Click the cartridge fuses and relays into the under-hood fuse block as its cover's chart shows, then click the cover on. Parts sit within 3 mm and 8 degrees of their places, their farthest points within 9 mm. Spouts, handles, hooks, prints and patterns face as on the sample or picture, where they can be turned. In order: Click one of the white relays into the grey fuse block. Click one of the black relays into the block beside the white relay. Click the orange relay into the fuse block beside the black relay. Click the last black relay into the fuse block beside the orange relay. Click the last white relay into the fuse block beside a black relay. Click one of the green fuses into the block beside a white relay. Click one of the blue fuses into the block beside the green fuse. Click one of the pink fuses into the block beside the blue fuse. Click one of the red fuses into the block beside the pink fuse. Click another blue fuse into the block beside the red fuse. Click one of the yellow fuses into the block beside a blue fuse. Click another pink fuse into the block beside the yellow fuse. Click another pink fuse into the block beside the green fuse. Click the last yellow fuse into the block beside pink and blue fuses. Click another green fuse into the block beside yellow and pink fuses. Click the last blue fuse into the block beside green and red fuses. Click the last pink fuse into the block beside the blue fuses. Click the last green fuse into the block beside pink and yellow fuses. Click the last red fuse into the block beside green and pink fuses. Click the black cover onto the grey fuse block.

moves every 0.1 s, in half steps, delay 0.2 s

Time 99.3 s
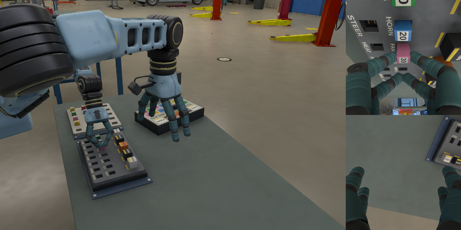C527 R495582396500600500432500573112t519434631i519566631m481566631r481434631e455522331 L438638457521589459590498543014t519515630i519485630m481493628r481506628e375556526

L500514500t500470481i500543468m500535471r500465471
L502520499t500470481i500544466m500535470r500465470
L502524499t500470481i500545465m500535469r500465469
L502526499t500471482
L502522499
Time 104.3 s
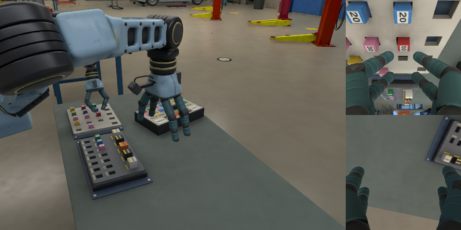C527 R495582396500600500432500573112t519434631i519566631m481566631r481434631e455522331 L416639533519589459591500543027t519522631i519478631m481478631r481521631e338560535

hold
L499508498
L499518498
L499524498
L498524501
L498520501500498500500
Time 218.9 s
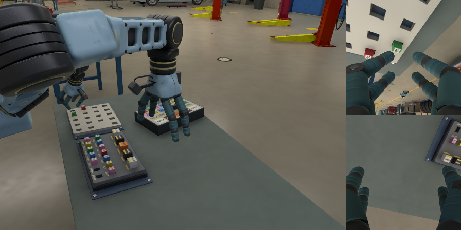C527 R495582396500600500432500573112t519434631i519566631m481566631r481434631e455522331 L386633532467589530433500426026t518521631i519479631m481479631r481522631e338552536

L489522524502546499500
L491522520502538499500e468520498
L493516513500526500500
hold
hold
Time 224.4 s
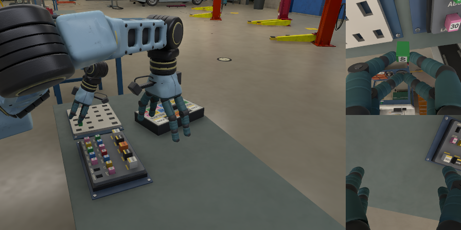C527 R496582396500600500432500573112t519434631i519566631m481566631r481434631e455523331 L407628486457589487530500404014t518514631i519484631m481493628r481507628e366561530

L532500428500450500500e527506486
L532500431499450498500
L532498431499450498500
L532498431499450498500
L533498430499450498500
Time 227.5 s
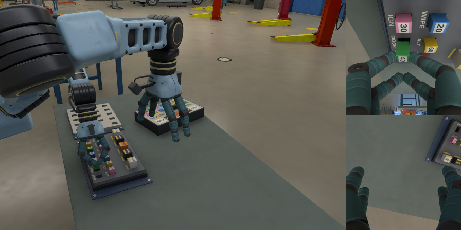C527 R496582396500600500432500573112t519434631i519566631m481566631r481434631e455522331 L441635427519589459591500542014t518514631i519484631m481493628r481507628e391565511

L498508504
L498510501
L497510500
L497508500
hold
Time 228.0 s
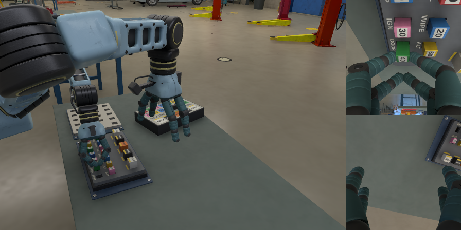C527 R495582396500600500432500573112t519434631i519566631m481566631r481434631e455522331 L441637427518589458591501542014t518514631i519484631m481493628r481507628e391567512

hold
Li500514495
hold
hold
L500504500t500484493i500526487m500515492r500485492
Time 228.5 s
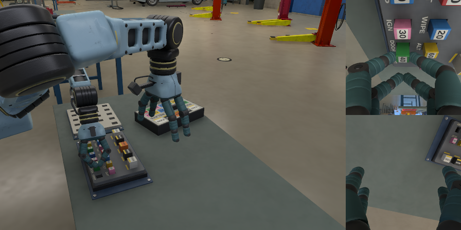C527 R495582396500600500432500573112t519434631i519566631m481566631r481434631e455522331 L441638427518589458591501542014t518514631i519484631m481493628r481507628e391567511

L500508500t500474485i500540473m500529479r500471479
L500514500t500468480i500546463m500535470r500465470
L500520500t501469480
L502526499i500546462m500535470r500465470
L502528499r500465469
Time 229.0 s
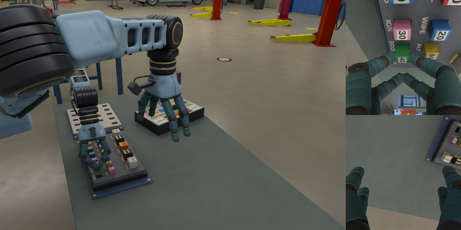C527 R495582396500600500432500573112t519434631i519566631m481566631r481434631e455522331 L441639427518589458591502542012t518512630i519485631m481496627r481505627e391567511

L500526500t500470482
Lt500469480i500546463
L500506503
L498498504
L498496504
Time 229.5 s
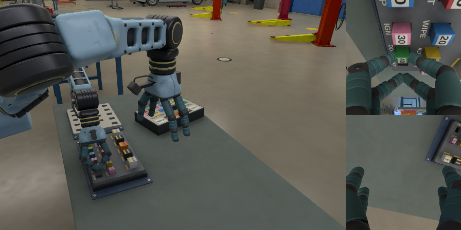C527 R495582396500600500432500573112t519434631i519566631m481566631r481434631e455522331 L441640427518589458591502542011t519512629i519484631m481496627r481505627e391568510

hold
hold
hold
L497498503t500483492i500528486m500520487r500480487
L496498501t500499500i500499500m500501500r500501500
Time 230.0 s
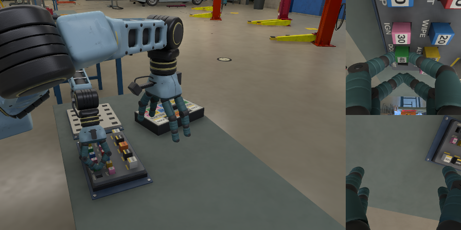C527 R495582396500600500432500573112t519434631i519566631m481566631r481434631e455523331 L441640427518589458591502542011t519512629i519484631m481496627r481505627e391568511

L493498501500500500500t500502500i500498500m500498500r500502500
L492494499t500504500i500496500m500496500r500504500
L492478499t500506500i500495500m500491501r500508501
L491460505t500507500i500496500m500489502r500510502
L485450530t500506501i500499500m500489503r500510503
L475450561t500502501m500492502r500507502
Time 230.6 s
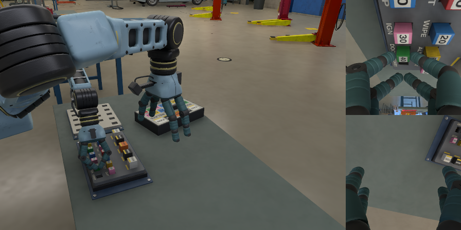C527 R496582396500600500432500573112t519434631i519566631m481566631r481434631e455522331 L441638427518589458591502542023t519518630i519479631m481490628r481511628e390567512

L464462593m500495502r500505502e431464571
L455480613m500497501r500503501
L449492625500500500500
L449500631
L447502632
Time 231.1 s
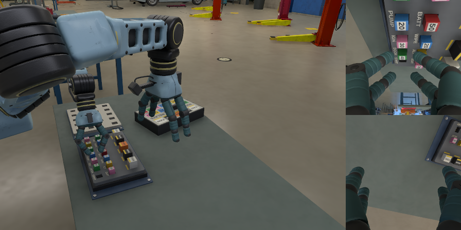C527 R495582396500600500432500573112t519434631i519566631m481566631r481434631e455523331 L435631442518589458591501542026t519521631i519479631m481480631r481520631e377561525

L447504632
L447504632
L447506632502500499500
L447506632
L448506634e394490511
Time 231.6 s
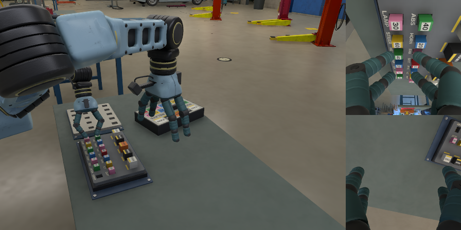C527 R495582396500600500432500573112t519434631i519566631m481566631r481434631e455523331 L425631469518589458591501542026t519521631i519479631m481479631r481521631e352560534

L447506635
L447504635
L447504632
L447504632
L447506632
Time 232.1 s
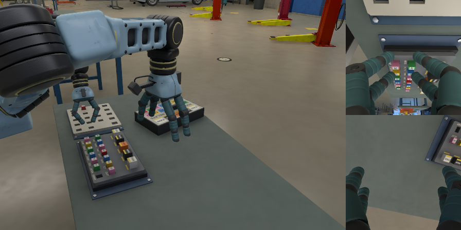C527 R495582396500600500432500573112t519434631i519566631m481566631r481434631e455522331 L415632495519589458590500543026t519521631i519479631m481479631r481521631e332559535

L447506635
L447504632
L447506632
L449508625
L453510617
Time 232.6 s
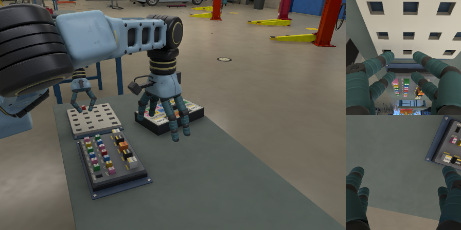C527 R495582396500600500432500573112t519434631i519566631m481566631r481434631e455522331 L404633522519589458590501543026t519521631i519479631m481479631r481521631e322559533

L459516602502498499500e504498502
L464520590e514502504
L472524571
L477524554
L485518532
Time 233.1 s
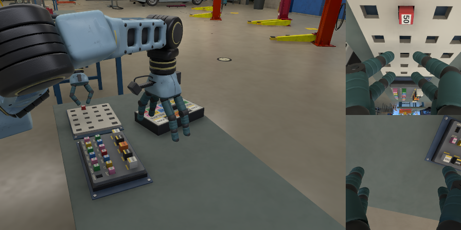C527 R495582396500600500432500573112t519434631i519566631m481566631r481434631e455523331 L396635542520589458590500543026t519521631i519479631m481479631r481521631e321560533

hold
hold
L498500501
hold
hold
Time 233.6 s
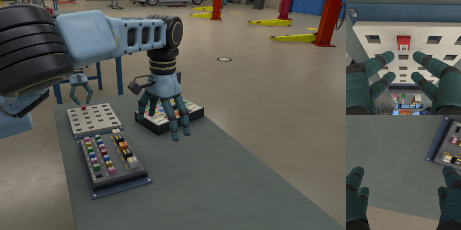C527 R495582396500600500432500573112t519434631i519566631m481566631r481434631e455523331 L393638549520589459590500543026t519521631i519479631m481479631r481521631e323561533

L499508498
L499516498
L499522498
L497524500
L497522500
L498516501
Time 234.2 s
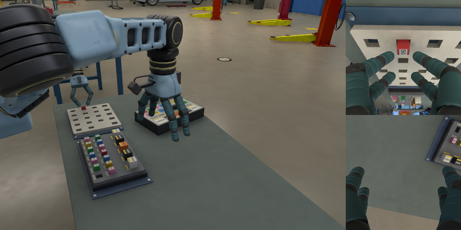C527 R495582396500600500432500573112t519434631i519566631m481566631r481434631e455523331 L393642550520589459590500543026t519521631i519479631m481479631r481521631e324562534

L500510500
hold
hold
hold
hold
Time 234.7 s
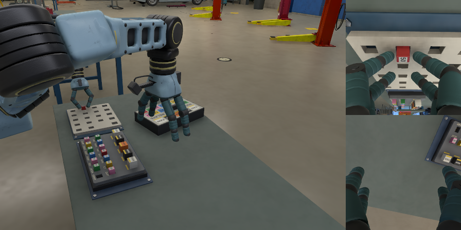C527 R495582396500600500432500573112t519434631i519566631m481566631r481434631e455523331 L394644550520589459590500543026t519521631i519479631m481479631r481521631e325563534

hold
hold
L499498496
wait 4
Lt500495500i500505500m500505500r500495500
hold
Lt500495500i500505500r500495500
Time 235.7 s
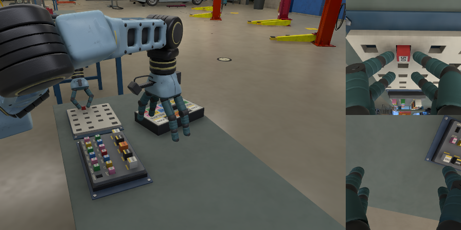C527 R495582396500600500432500573112t519434631i519566631m481566631r481434631e455523331 L394644549520589459590500543026t519521631i519479631m481479631r481521631e325563534

Lt500499499i500502499r500498499
Lt500496499i500507498m500507498r500493498
Lt500493498i500512496m500511496r500489496
L499488498t500491497i500513495m500512495r500488495
L499470498i500513495r500491496
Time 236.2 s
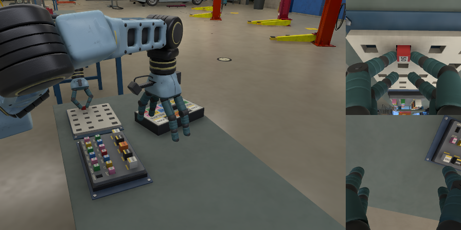C527 R495582396500600500432500573112t519434631i519566631m481566631r481434631e455523331 L394644549520589459590500543015t519516631i519485631m481488630r481512630e325563534

L501446492t500491497m500505498
L505424481r500496499
L515420455
L530434422
L539456395
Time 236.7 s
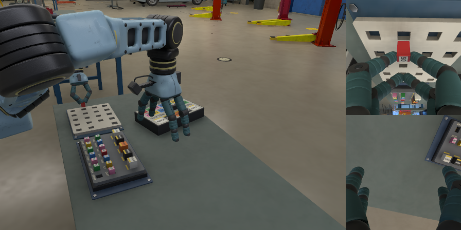C527 R495582396500600500432500573112t519434631i519566631m481566631r481434631e455523331 L395633547520589459590500543014t519515630i519485631m481493628r481506628e321559533

L543476378
L545490371e514494504
L549496369
L547498367
L547498367
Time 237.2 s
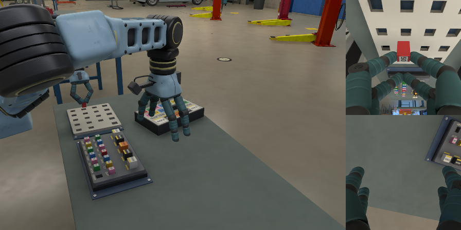C527 R495582396500600500432500573112t519434631i519566631m481566631r481434631e455523331 L404628524520589460590500543014t519515630i519485631m481493628r481506628e321558533

L547500367
L547500367
L547500367e579500509
L547500367e587494507
L547500367e597496502
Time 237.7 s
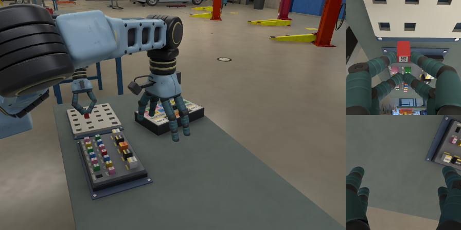C527 R495582396500600500432500573112t519434631i519566631m481566631r481434631e455522331 L414628498519589459590500543014t519515630i519485631m481493628r481506628e331558535

L547498367
L547500367
L547498367
L547500367
L547498367
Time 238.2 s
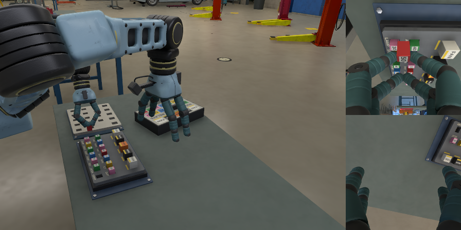C527 R495582396500600500432500573112t519434631i519566631m481566631r481434631e455522331 L424628472519589460590500543014t519515630i519485631m481493628r481506628e352558534

L547500367
L547498367e619504441
L547500367
L546500368
L545500374
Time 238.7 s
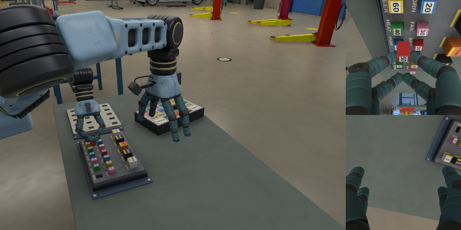C527 R496582396500600500432500573112t519434631i519566631m481566631r481434631e455523331 L435628445519589459590500543014t519515630i519485631m481493628r481506628e377559525

L541502382
L536510397
L529520415
L521530440
L512536464
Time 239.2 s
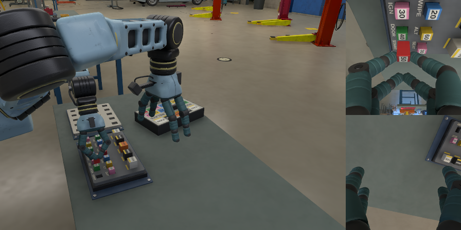C527 R496582396500600500432500573112t519434631i519566631m481566631r481434631e455523331 L443629424519589459590500543014t519515630i519485631m481493628r481506628e392561511

L505532483
hold
hold
hold
hold
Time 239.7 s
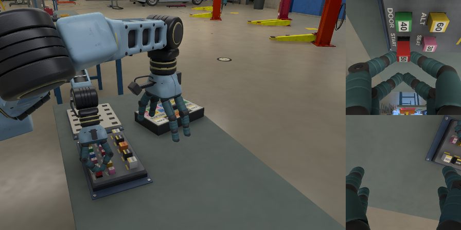C527 R495582396500600500432500573112t519434631i519566631m481566631r481434631e455523331 L445635418520589459590500543014t519515630i519485631m481493628r481506628e396566504

hold
L497502500
L496506501
L496508501
L497510503
L498510501
L497510500
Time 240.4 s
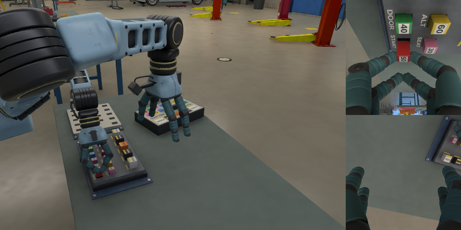C527 R496582396500600500432500573112t519434631i519566631m481566631r481434631e455523331 L445636418520589459590500543014t519515630i519485631m481493628r481506628e396566504

L497508500
hold
hold
hold
L498504501t500484493i500525488m500516492r500484491
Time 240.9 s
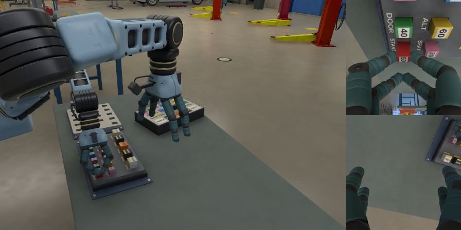C527 R495582396500600500432500573112t519434631i519566631m481566631r481434631e455523331 L445638418520589459590500543014t519515630i519485631m481493628r481506628e396567504

L500508500t500473485i500539474m500529479r500471478
L500514500t500468480i500545464m500535470r500464469
L500520500i500546463
L500526500i500546462m500535470
L501528502
L501528502i500546463
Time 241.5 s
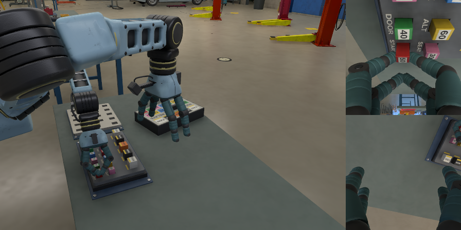C527 R495582396500600500432500573112t519434631i519566631m481566631r481434631e455523331 L445639418520589459590500543011t519513629i519485630m481495627r481504627e396568504

L501524502
L498506501
L498498501
L498496501
hold
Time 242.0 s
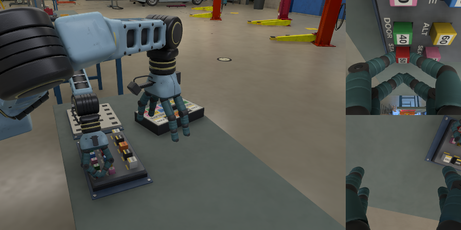C527 R495582396500600500432500573112t519434631i519566631m481566631r481434631e455523331 L445640418519589459590500543011t518513629i519485630m481495627r481504627e397569503

hold
hold
hold
hold
Lt500483492i500528485m500520487r500480487
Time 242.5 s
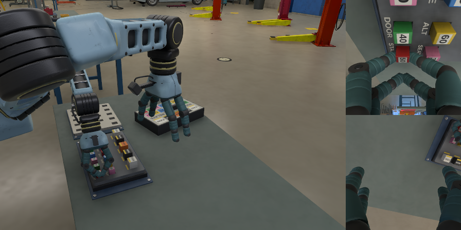C527 R495582396500600500432500573112t519434631i519566631m481566631r481434631e455523331 L445640418520589459590500543012t519513629i519485631m481495627r481505627e396569504

L496498501t499500500i500501500m500501500r500501500
Lt500502500i500498500m500498500r500502500
L494496499t500504500i500496500m500496500r500504500
L494482499t500506500i500495500m500490501r500509501
L494464499t500508501i500495500m500489502r500511502
L494446499t500505501i500497500m500489503r500511503
L497436500t500502501m500492502r500508502
L497436500
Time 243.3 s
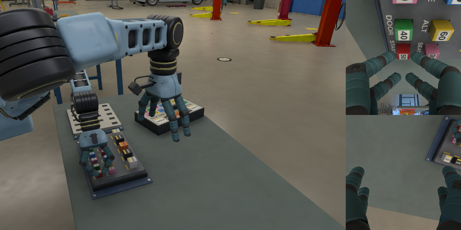C527 R496582396500600500432500573112t519434631i519566631m481566631r481434631e455523331 L445637419520589459590500543027t518521630i519479631m481485629r481515629e396566505

L497444500m500497501r500503501
L497462500
hold
Lm500499500
hold
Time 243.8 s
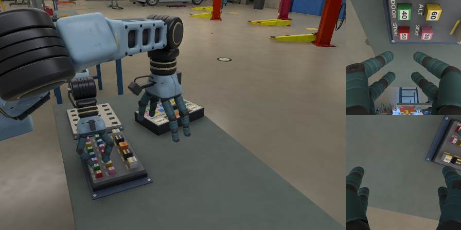C527 R496582396500600500432500573112t519434631i519566631m481566631r481434631e455523331 L445626418520589459590500543028t518522631i519478631m481479631r481521631e396562506

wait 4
L496500501
hold
hold
hold
B501500497
B503500486
B505500472
B508499458
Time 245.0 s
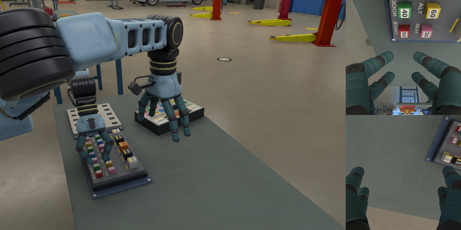C527 R495582395500600500432500574112t519434631i519566631m481566631r481434631e454523330 L445625418520589459590500543028t518522631i519478631m481478631r481522631e398562506

B510499446
B512499437
B513498431
B514498428
B514498429
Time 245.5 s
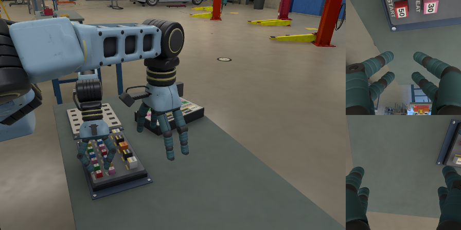C527 R494582374500600500448500585112t519434631i519566631m481566631r481434631e440523317 L449626406511589456597500525028t518522631i519478631m481478631r481522631e422562500

B513499433
B512499439
B510499449
B507499461
B504499474
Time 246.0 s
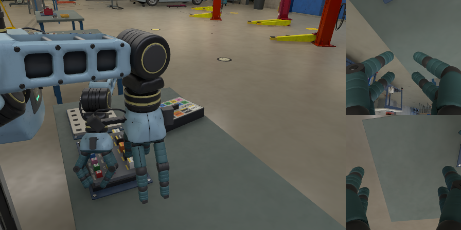C527 R487582347500600500471500596112t519434631i519566631m481566631r481434631e420523306 L451625389500589454600500499028t518522631i519478631m481478631r481522631e447562489

B502500488
hold
hold
hold
hold
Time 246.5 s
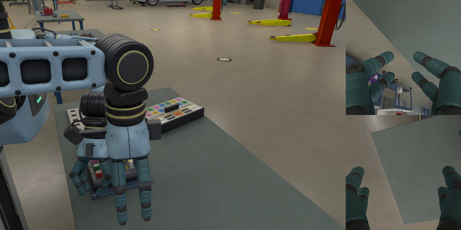C527 R483582340500600500477500597112t519434631i519566631m481566631r481434631e416523304 L450625385497589455600500493028t518522631i519478631m481478631r481522631e452561485

hold
L503500520503506500500
L512500544507510499500
L523500574509514498500
L532498595509516498500
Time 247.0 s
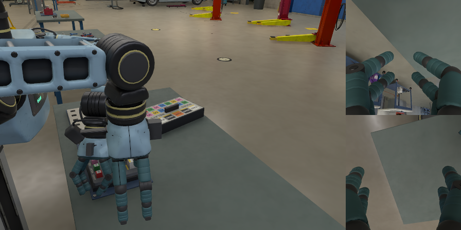C527 R484582340500600500477500597112t519434631i519566631m481566631r481434631e416523304 L451626387496589455600500491028t518522631i519478631m481478631r481522631e451561487

L538500611510518497500
L541500621512518498500
L542500626512518498500
L541500628512518498500
L543500630512518498500
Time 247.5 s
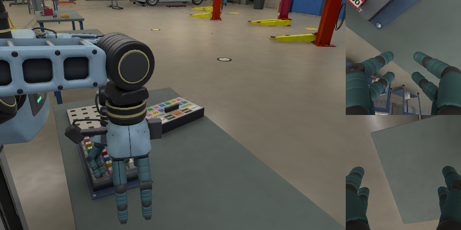C527 R484582341500600500477500597112t519434631i519566631m481566631r481434631e416523304 L458626407493592462598499480028t518522631i519478631m481478631r481522631e448560503

L543500630510518497500
L543500630510518497500
L543500630512518496500
L544500631512518496500
L544500631512518496500
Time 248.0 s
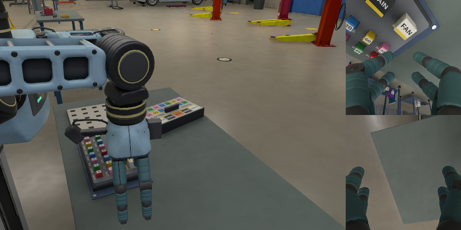C527 R484582340500600500477500597112t519434631i519566631m481566631r481434631e416523304 L466626430490594468595500470028t518522631i519478631m481478631r481522631e441558516

L544500631512518496500
L544500631512516496500e464488542
L544500631512516496500e466488535
L542500633512516496500e468490531
L541500631511518494500e471496528
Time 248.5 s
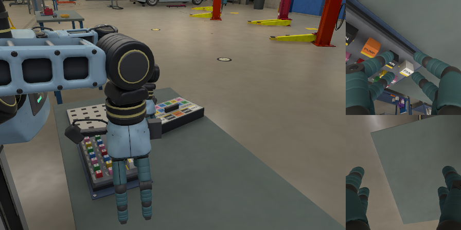C527 R484582341500600500477500597112t519434631i519566631m481566631r481434631e416523304 L476626459490597477590500457028t518522631i519478631m481478631r481522631e431556529

L543500630511518494500e473498524
L543500630511518494500e477496519
L543502630511518494500e481496515
L544502631511518494500
L542502633511516494500
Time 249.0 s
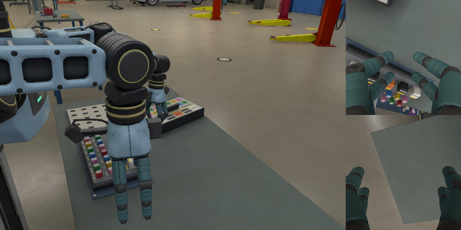C527 R483582341500600500477500597112t519434631i519566631m481566631r481434631e416523304 L485626486491598485584500446028t518522631i519478631m481478631r481522631e426556534

L542500633509516492500
L541500631509518492500
L541500628509518492500
L539502622509518492500
L536500612511516491500
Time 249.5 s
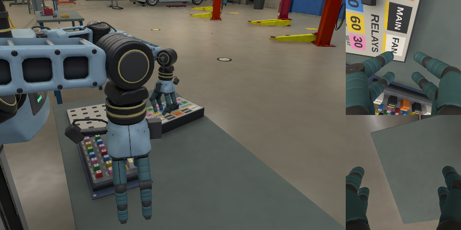C527 R483582341500600500477500597112t519434631i519566631m481566631r481434631e416523304 L493627512493599492577500437028t518522631i519478631m481478631r481522631e424556535

L532500597510516490500
L527500581510518490500
L518500565508516491500
L511500542508512494500
L505500522
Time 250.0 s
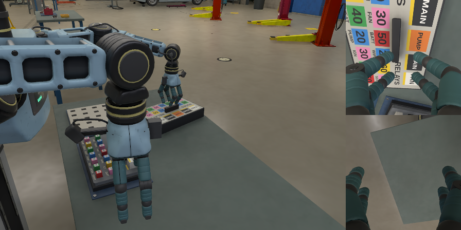C527 R484582341500600500477500597112t519434631i519566631m481566631r481434631e416523304 L500627533498600498569500428028t518522631i519478631m481478631r481522631e426558533

hold
hold
hold
hold
hold
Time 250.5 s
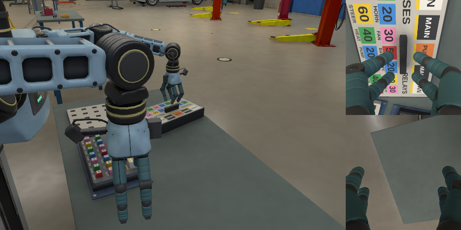C527 R483582341500600500477500597112t519434631i519566631m481566631r481434631e416523304 L502627537500600500566500425028t518522631i519478631m481478631r481522631e426558533

hold
L499498498
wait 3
L497516500
L497534500
L497548500
L498550501
L497546500
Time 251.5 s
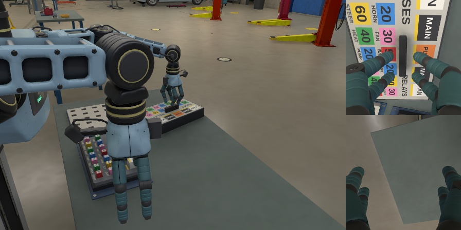C527 R483582341500600500477500597112t519434631i519566631m481566631r481434631e416523304 L502631537500600500566500425028t518522631i519478631m481478631r481522631e427559533

L497536500
L497522500
hold
hold
hold
